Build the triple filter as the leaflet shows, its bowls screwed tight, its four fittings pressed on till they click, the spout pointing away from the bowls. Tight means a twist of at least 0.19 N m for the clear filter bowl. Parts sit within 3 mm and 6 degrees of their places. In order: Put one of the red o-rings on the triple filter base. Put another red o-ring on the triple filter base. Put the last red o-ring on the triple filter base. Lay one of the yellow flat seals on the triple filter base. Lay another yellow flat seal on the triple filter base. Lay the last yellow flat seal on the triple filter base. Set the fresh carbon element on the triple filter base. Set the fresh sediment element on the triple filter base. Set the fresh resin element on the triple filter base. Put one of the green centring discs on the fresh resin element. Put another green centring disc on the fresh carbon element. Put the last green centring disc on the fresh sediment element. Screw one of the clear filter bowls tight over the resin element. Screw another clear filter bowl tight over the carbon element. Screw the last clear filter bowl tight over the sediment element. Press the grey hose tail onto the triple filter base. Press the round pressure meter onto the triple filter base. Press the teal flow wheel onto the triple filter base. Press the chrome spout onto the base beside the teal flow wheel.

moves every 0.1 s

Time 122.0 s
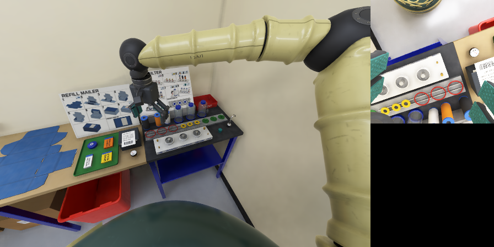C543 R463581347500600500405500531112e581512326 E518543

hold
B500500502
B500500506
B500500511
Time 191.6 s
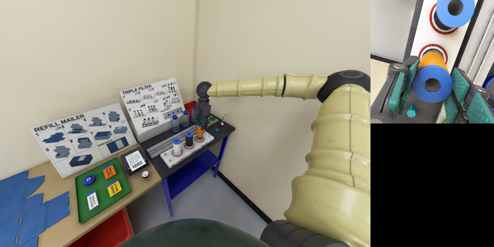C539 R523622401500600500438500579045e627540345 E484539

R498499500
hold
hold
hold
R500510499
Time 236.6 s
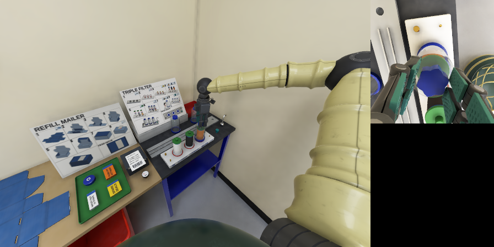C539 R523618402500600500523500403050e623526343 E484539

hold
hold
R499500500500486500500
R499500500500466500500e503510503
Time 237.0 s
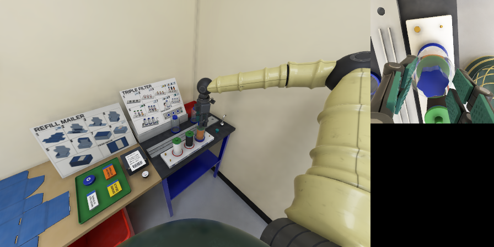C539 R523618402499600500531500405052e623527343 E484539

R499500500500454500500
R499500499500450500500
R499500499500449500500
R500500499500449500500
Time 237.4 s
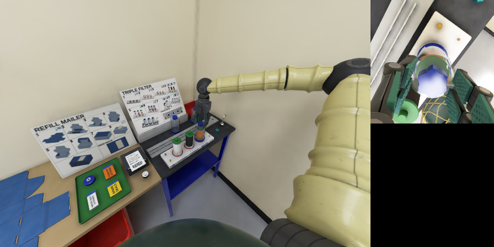C539 R523618402500600500587500451052e625531344 E484539

R500500500500449500500e503511502
R500500500500450500500
R500500500500449500500
R499499500501449500500
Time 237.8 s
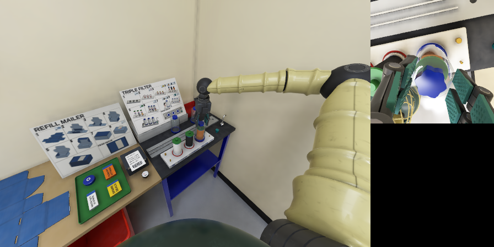C539 R523618402500600499596500527052e626535344 E484539

R499499499501450500500
R499500499500450500500e503511502
R500500500499450500500
R500500500500449500500
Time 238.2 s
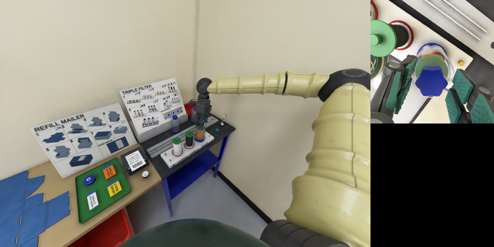C539 R523618402500600500550500587052e627539345 E484539

R499500499500450500500
R499499499500450500500
R500500500500449500500
R500500500500449500500e502508501
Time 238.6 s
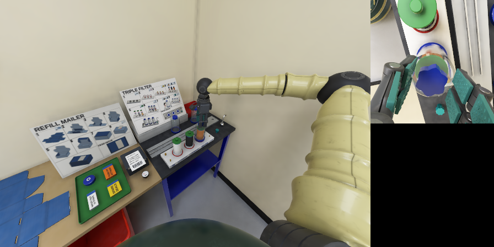C539 R523618402500600500474500597052e628541345 E484539

R499500500500450500500
R499500500500450500500
R499499500500449500500
R500499499500450500500
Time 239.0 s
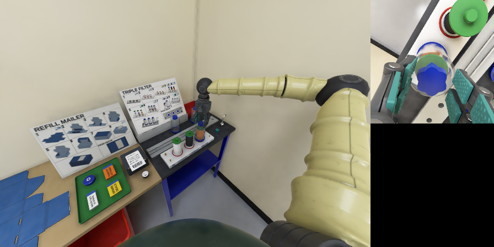C539 R523618402500600500414500550052e628543346 E484539

R500500499500450500500e502508501
R499500500500461500500
R499500500500481500500
hold
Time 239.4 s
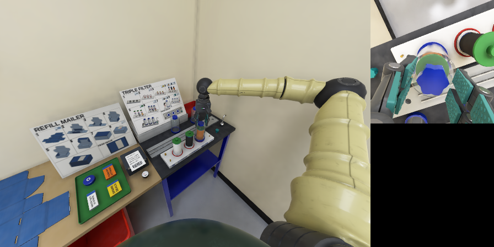C539 R523618402500600500400500498052e629546346 E484539

hold
hold
R500500500500500500474
hold
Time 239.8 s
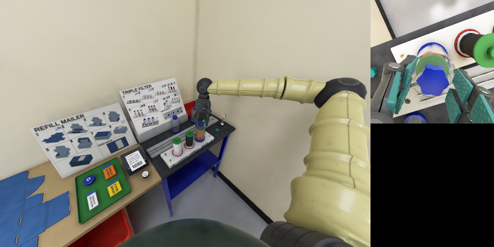C539 R523618402500600500400500497047e629546346 E484539

hold
hold
hold
hold
R500500500500512500500
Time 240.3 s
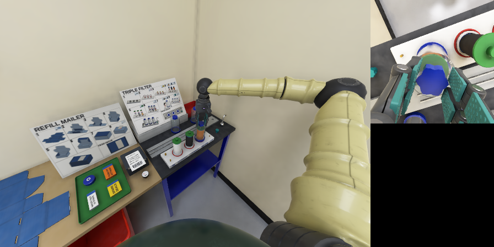C539 R523618402500600500400500497039e629546346 E484539

R500500500500533500500
R500500500500546500500
R500500500500549500500
R499500500500551500500e498496500
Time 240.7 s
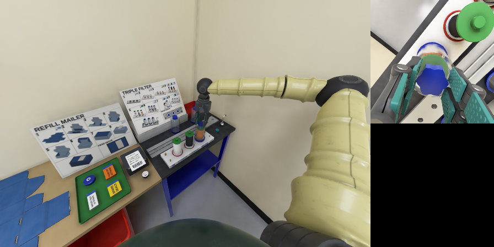C539 R523618402500600500417500556039e629543345 E484539

R499500500500551500500
R499500500500550500500
R499500500500550500500
R498500500500550500500e497496501
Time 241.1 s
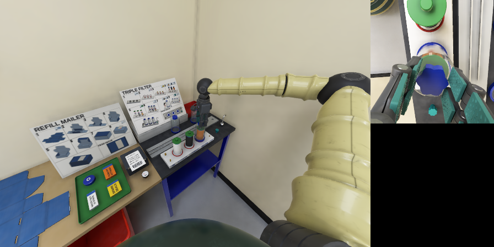C539 R524618402500600500480500598039e628541345 E484539

R498500501500550500500
R498500501500551500500
R498500501500550500500
R498500501500550500500
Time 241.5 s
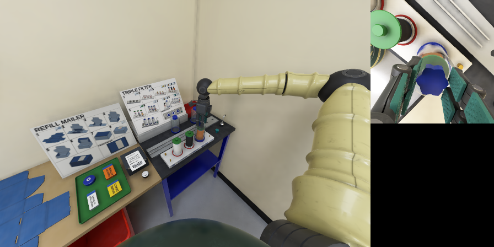C539 R523619402500600500554500584039e627538345 E484539

R499500501500551500500e498494499
R499500501500550500500
R499500502500550500500
R499500502500550500500e498496500
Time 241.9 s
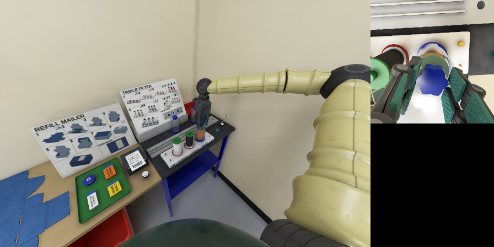C539 R523618401501600499598500522039e626535345 E484539

R499500502500551500500
R500500502501550500500
R500500502501550500500
R500500503501551500500
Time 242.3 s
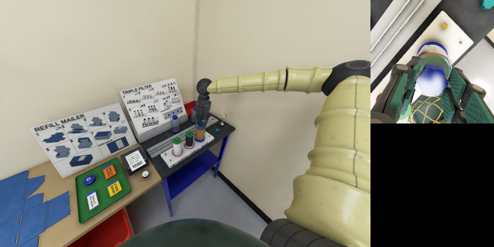C539 R523619401500600499585500447039e625532344 E484539

R500500502501547500500
R500500502501539500500
R500500502500531500500e499496499
R501500502500523500500
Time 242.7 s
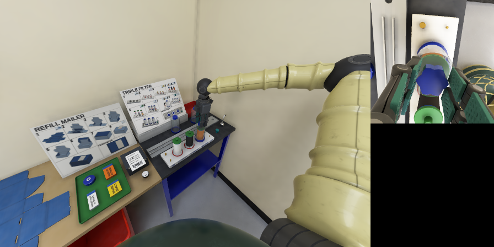C539 R523619401499600499539500408039e624528343 E484539

R501500502500515499500
hold
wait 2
R500500500500500500500
hold
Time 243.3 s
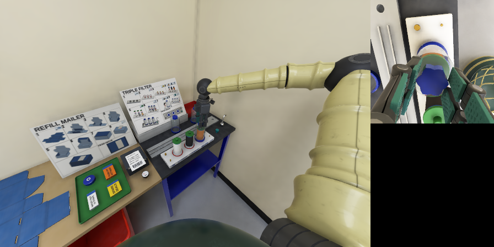C539 R523619401499600500527500404039e624528343 E484539

hold
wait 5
R500500500500500500514
R500500500500500500512
hold
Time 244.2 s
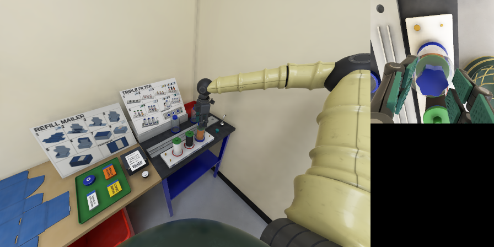C539 R523619401499600500527500404052e623528343 E484539

R499499499
R499495500500499500500
R500481502500496499500
R500468506501489499500
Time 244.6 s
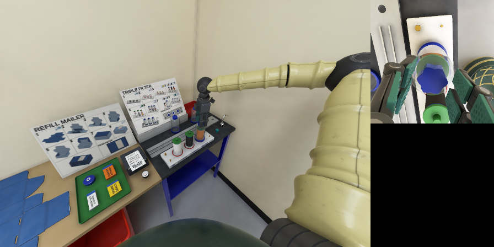C539 R523617401499600499528500404052e623527342 E484539

R499465517501475500500
R498471530500464500504
R497486543499461500500
R496499550500463500500
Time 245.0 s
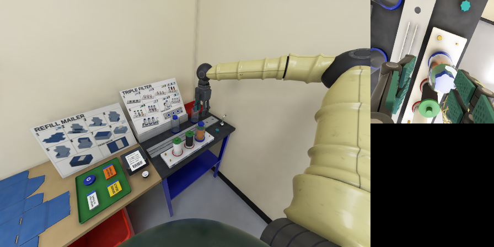C539 R523603414499600499571500429056e619525345 E484539

R495509551501467500500e476515523
R496513551501469499500e474518524
R496517550501471499500
R496520550501470500500
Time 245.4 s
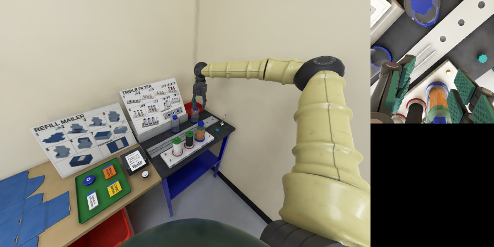C539 R521608437500600499595499470055e607532355 E484539

R496522549501469500500
R496522546502468500500
R496519539502467500500
R497515529501468500500
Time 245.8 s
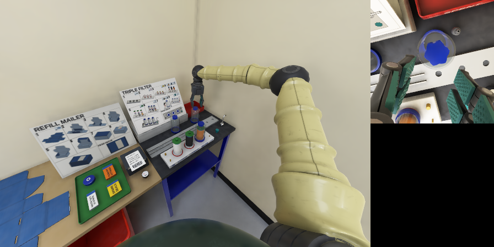C539 R520617457500600499598500519056e594542364 E484539

R499510517501473500500
R499505508502481500500
R499501502501490500500
hold
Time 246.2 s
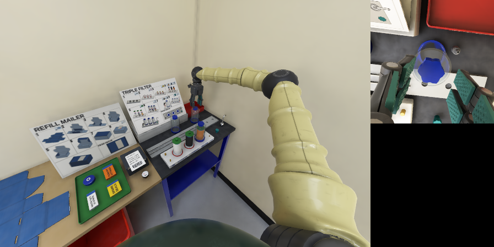C539 R519620462500600499588500548056e591545367 E484539

R500500500
R500500500501500500500
hold
hold
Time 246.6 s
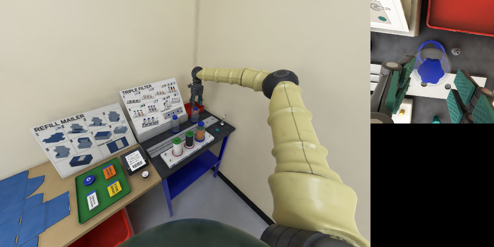C539 R519620462500600500588500548056e591545367 E484539

R497508500
R496516500
R497517500
R499513500
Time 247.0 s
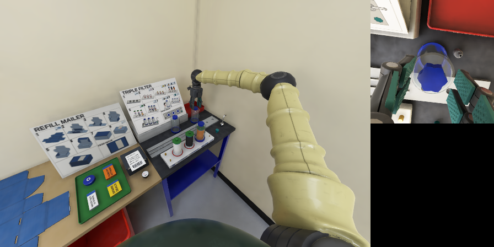C539 R518625462500600500588500548056e590547367 E484539

R500507499
hold
R499499500
R499499500500500500470
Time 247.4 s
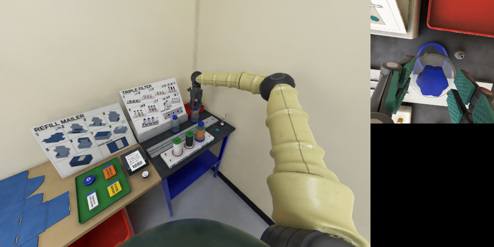C539 R518627462500600500588500548056e590548368 E484539

hold
hold
hold
hold
hold
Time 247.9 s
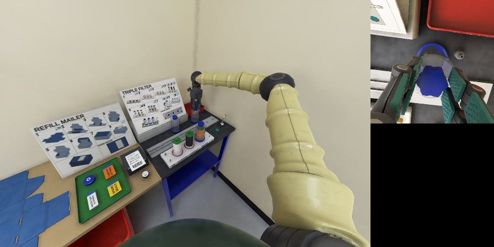C539 R518627462500600500588500548039e590548368 E484539

R499481497500491500500
R498462494500480500500
R497450487500475500500
R495450480500472500500
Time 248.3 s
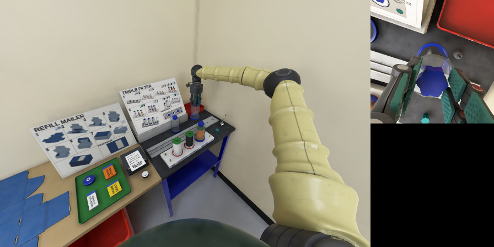C539 R518614459500600500573500568039e592543366 E484539

R494452474500470500500
R494456468499469500500
R492460461499469500500
R491465457499470500500
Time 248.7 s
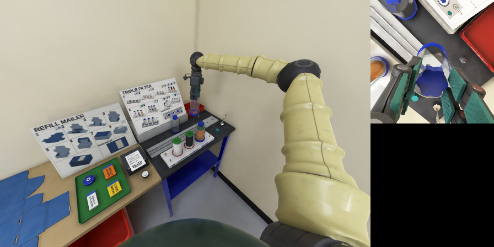C539 R515595446500600501534499594039e600534360 E484539

R490469453499470500500
R491474452499469499500e519494488
R490479450499469499500
R490483448499469500500
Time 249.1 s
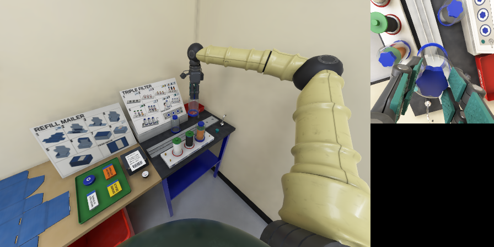C539 R511583424501600501488499599039e609530354 E484539

R489487446499467500500
R489491445499465500500
R489498446498462500500
R490505449498459500500
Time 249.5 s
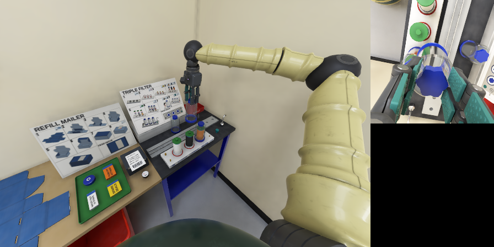C539 R506579401500600501438499579039e616530350 E484539

R491513458499457500500e508513500
R493519469499459500500
R496518482499469500500
R498512493499481500500
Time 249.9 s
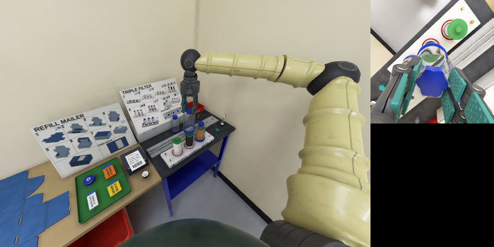C539 R504586387500600501405500531039e618535350 E484539

R499506497499491500500
R499502499500498500500
hold
hold
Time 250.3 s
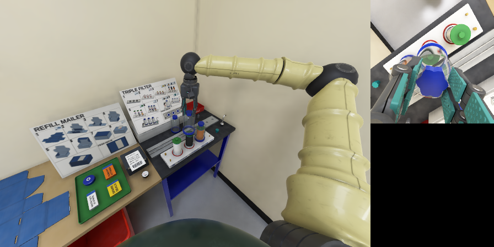C539 R503588386500600500403500524039e618536350 E484539

R502514500
R504530500
R503542501
R501547500
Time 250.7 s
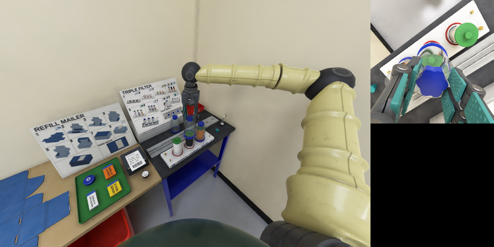C539 R505599387500600500403500524039e620540351 E484539

R500544499e500520506
R500537499
R500525499
R500512499
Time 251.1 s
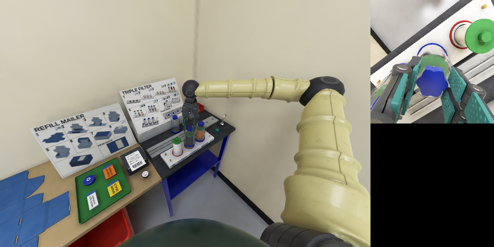C539 R505616386500600500403500524039e620547353 E484539

R499503500
hold
hold
R500501499500521500500
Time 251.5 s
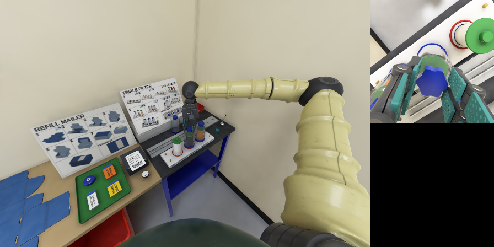C539 R505617387500600500403500524039e620547353 E484539

R500501499500542500500
R500501499500549500500e500497499
R500501499500550500500
R501501499500550500500
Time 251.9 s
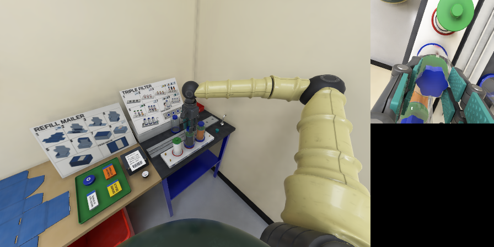C539 R504617387500600500441500581039e619545353 E484539

R501501499500550500500
R501501499500551500500e499496499
R501501499500551500500
R501501499500551500500
